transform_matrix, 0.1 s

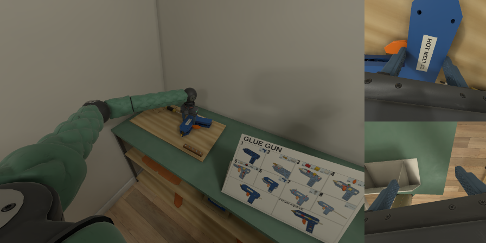R 645 -560 1168, 0 0 -100, 0 -100 0, 110. L 844 233 861, 0 0 -100, 14 99 0, 69. Base. Head 20 40. Camera 143 26 1480, 71 26 -65, 34 -94 0
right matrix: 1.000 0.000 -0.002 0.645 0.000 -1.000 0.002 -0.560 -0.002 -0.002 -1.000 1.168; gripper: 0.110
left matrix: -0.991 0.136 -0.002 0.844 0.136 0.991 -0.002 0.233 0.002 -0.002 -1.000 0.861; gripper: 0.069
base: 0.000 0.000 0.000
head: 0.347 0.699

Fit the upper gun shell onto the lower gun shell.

right matrix: 1.000 0.000 -0.002 0.645 0.000 -1.000 0.001 -0.560 -0.002 -0.001 -1.000 1.167
left matrix: -0.991 0.136 -0.002 0.844 0.136 0.991 -0.002 0.233 0.001 -0.003 -1.000 0.855; gripper: 0.050
